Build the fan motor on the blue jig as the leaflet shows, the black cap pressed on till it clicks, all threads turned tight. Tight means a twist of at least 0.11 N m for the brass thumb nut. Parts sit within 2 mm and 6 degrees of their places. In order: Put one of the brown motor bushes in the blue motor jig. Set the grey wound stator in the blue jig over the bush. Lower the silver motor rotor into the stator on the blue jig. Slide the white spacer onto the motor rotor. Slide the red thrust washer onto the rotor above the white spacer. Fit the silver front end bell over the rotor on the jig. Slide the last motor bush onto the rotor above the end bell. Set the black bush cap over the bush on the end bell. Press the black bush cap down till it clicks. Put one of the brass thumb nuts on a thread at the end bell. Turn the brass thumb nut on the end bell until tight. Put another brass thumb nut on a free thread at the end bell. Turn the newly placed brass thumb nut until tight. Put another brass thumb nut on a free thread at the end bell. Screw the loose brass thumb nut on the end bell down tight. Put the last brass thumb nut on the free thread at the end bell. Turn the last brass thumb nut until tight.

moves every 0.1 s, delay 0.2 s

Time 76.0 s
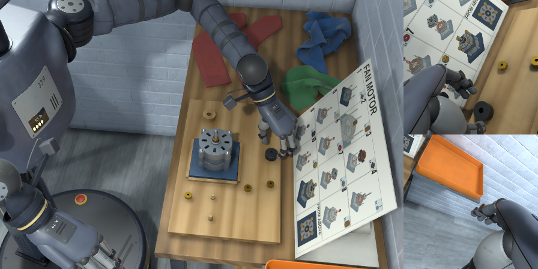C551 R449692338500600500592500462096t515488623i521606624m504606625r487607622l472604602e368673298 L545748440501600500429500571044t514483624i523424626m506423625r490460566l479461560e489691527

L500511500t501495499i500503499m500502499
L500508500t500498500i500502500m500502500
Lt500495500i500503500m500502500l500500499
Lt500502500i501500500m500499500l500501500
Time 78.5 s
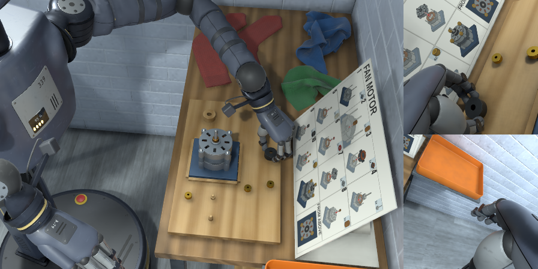C551 R449692338500600500592500462096t515488623i521606624m504606625r487607622l472604602e368673298 L545752440501600500429500571026t515476624i524434625m506435625r490460559l479460553e489692527

L487467499
L478465497
L470467497500500501500r499499499l500499499e495485510
L464469496t501488498m500506498
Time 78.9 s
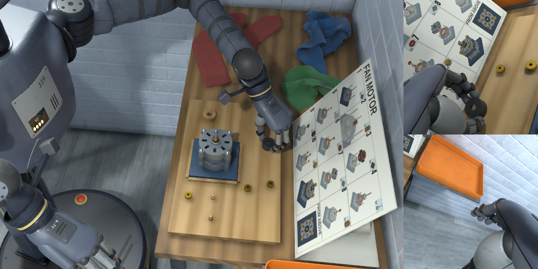C551 R449692338500600500592500462096t515488623i521606624m504606625r487607622l472604602e368673298 L541740440501600500429501571026t515476624i524434625m506435625r491459557l479459552e488689529

L461470496t501486497i499506498m500507497r499499499
L461471496t501485496i499507498m500508497r500498499
L462471496t501484496i499508498
L464474496
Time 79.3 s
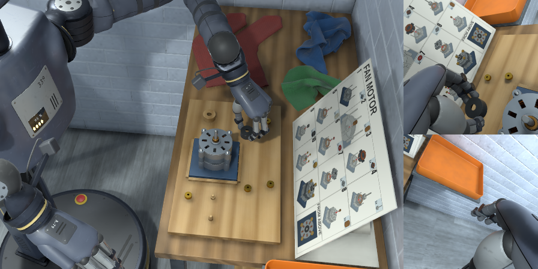C551 R449692338500600500592500462096t515488623i521606624m504606625r487607622l472604602e368673298 L523725438501600500429500571026t515475624i524434625m506435625r490458556l478458551e486683534

L468477496
L476483497
L485489498
L493495499
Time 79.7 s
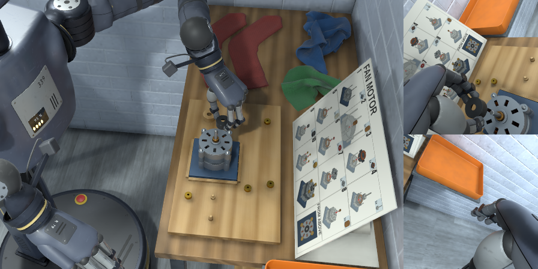C551 R449692338500600500592500462096t515488623i521606624m504606625r487607622l472604602e368673298 L509715437500600500429500571026t515475624i524434625m507435625r490457556l478458551e485679534

L498498500
hold
L500500500
L500501500
L500506500
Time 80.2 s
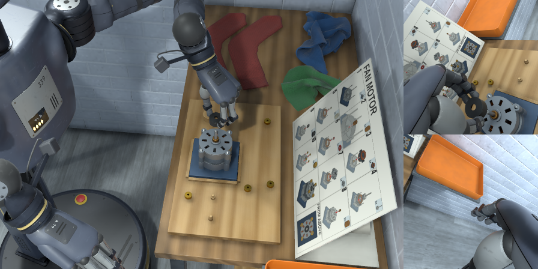C551 R449692338500600500592500462096t515488623i521606624m504606625r487607622l472604602e368673298 L507714437500600500429500571026t515475624i524434625m507435625r490457556l478458551e486679534

L500512500
L500517500499500501500
L500520500e497504505
L500518501
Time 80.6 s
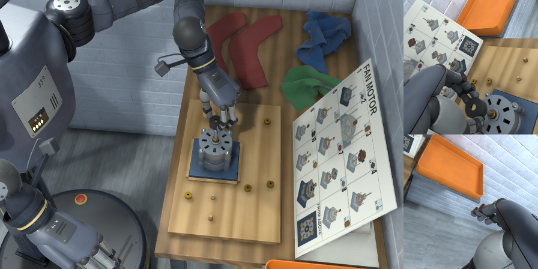C551 R449692338500600500592500462096t515488623i521606624m504606625r487607622l472604602e368673298 L507718436499600500429500571026t515475624i524434625m507435625r490457556l478458551e485681535

L500513500
L500509500
L500507500
L500506500
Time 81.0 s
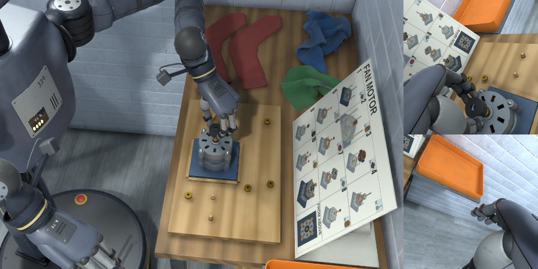C551 R449692338500600500592500462096t515488623i521606624m504606625r487607622l472604602e368673298 L507725436499600499429500571026t515475624i524434625m507435625r490457556l478458551e485682535

L500506500
L500509500
L500512500499500500500
L500511500
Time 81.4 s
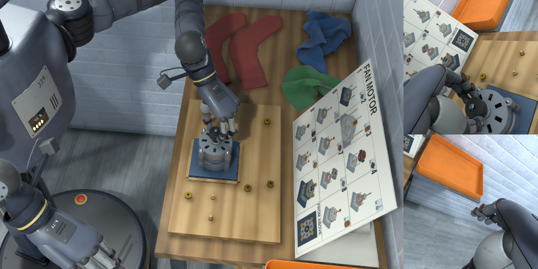C551 R449692338500600500592500462096t515488623i521606624m504606625r487607622l472604602e368673298 L507728436499600499430500571026t515475624i524434625m507435625r490457556l478458551e484683535

L500509501
L500505500t502484496
L500502500
L500501500
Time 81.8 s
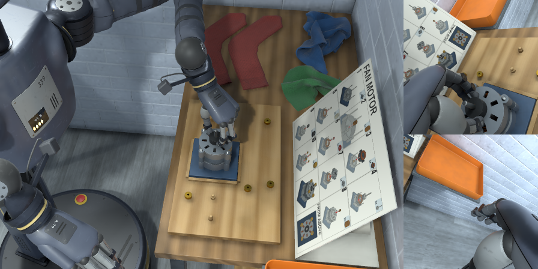C551 R449692338500600500592500462096t515488623i521606624m504606625r487607622l472604602e368673298 L507732437499600498429500571026t515475624i524434625m507435625r490457556l478458551e484685536

hold
hold
Lt501489497i499505498m499505498
Lt501492498i499504499m499504499
Lt500497500i500501500m500501500
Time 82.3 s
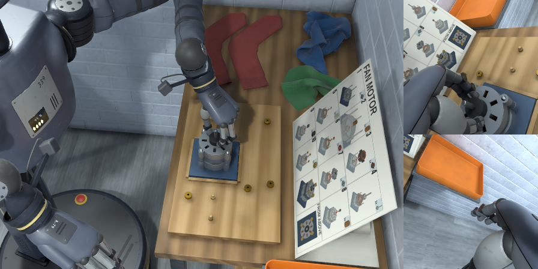C551 R449692338500600500592500462096t515488623i521606624m504606625r487607622l472604602e368673298 L507732437499600498429500571026t516475624i524434625m506435625r490457556l478458551e484685536

Lt500501500i500499500m501499500
Lt500502500i500498500m501498500
Lt500503500i500497500m500497500
Lt500504500i500496500m500496500
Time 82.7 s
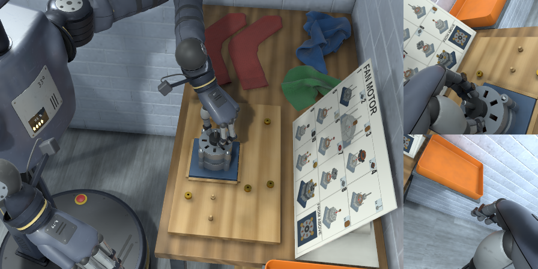C551 R449692338500600500592500462096t515488623i521606624m504606625r487607622l472604602e368673298 L507732437499600498429500571030t516477624i524433625m507433625r490457556l478458551e484685536

Lt500503500i500496500m500495500r500501501l500500501
Lt500501500r500502504l500502504
Lt500499500l500501503
L500496500501500499500r500502506l501502505
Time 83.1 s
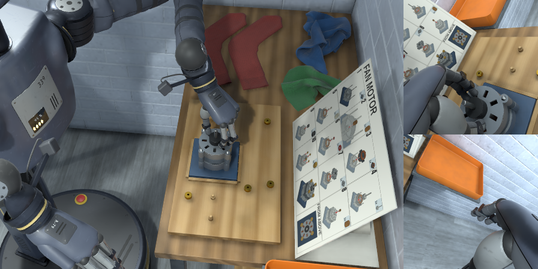C551 R449692338500600500592500462096t515488623i521606624m504606625r487607622l472604602e368673298 L507732437499600498429500571037t516481624i524428625m507428625r490458557l478459552e484685536

L499493500502500499500r500500504l500500503
L499490500r500500504l500500503
L499489500r500500502l500500502
L499493501r500500502
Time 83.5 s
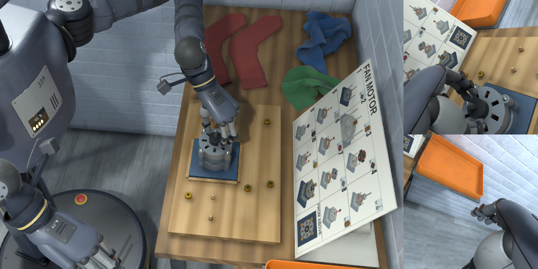C551 R449692338500600500592500462096t515488623i521606624m504606625r487607622l472604602e368673298 L507730437500600500429500571037t516479624i524428625m507428625r490459563l478460557e484684535

Lt499500500r500500502l501500501
Ll501500501
Lt500496500i500504500m500504500r500501501l501501501
Lt500495500i500505500m500505500
Lt500495500m500505500
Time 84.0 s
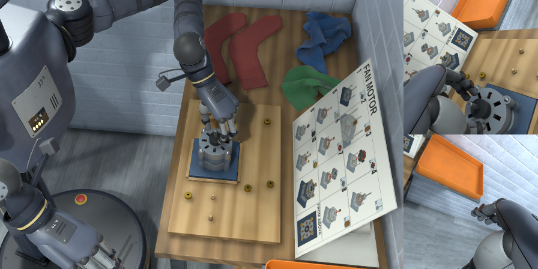C551 R449692338500600500592500462096t515488623i521606624m504606625r487607622l472604602e368673298 L507728437500600500429500571037t515479624i524428625m507428625r490459565l479460559e484684535

Lt500496500i500505500m500505500
Lt500496500i500505500m500505500
Lt500496500i500505500m500505500
Lt500496500i499505500m500505500
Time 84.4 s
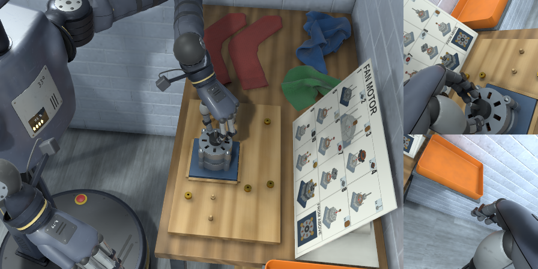C551 R449692338500600500592500462096t515488623i521606624m504606625r487607622l472604602e368673298 L507728437500600500429500571025t515474624i524434625m507434625r490460566l479461559e484684535

Lt500496500i499505500m500505500
Lt500496500i500505500m500505500
Lt500495500i500505500m500505500
Lt500495500i500505500m500505500
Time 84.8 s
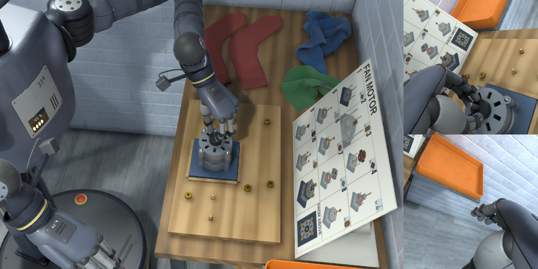C551 R449692338500600500592500462096t515488623i521606624m504606625r487607622l472604602e368673298 L507728437500600500429500571015t515470624i524439625m507440625r490460566l479461559e484684535

Lt500495500i500506500m500505500
Lt499495500i500506500m500505500
Lt499495500
Lt500498499i499502499m499501499
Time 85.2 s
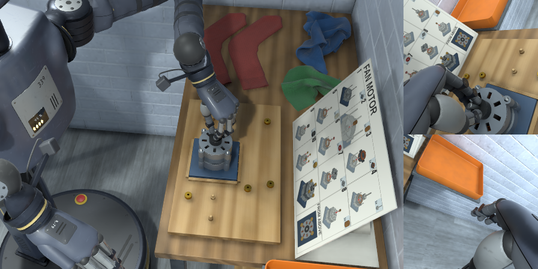C551 R449692338500600500592500462096t515488623i521606624m504606625r487607622l472604602e368673298 L507728437500600500429500571002t515464625i524446626m507447626r490460566l479461559e484684535

Lt501494498i499504498m499503498r500499498l500499499
Lr500500497l500500497
L500502500t501493498i499505499m500504499
L500504500r500500497l501500497
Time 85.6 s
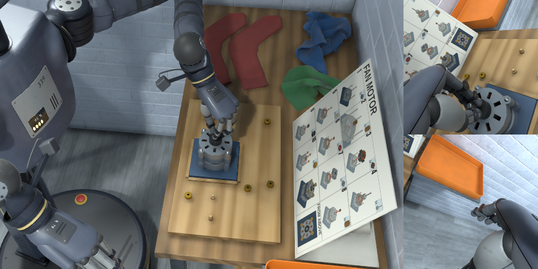C551 R449692338500600500592500462096t515488623i521606624m504606625r487607622l472604602e368673298 L507728437500600500429500571000t515462625i524448626m506448625r490460565l479461559e484684535

L500506500r500500497
L500508500t501493498i499505498m500502499l501499498
L500510500m500502499r500500497l500499498
L500512501r500499498
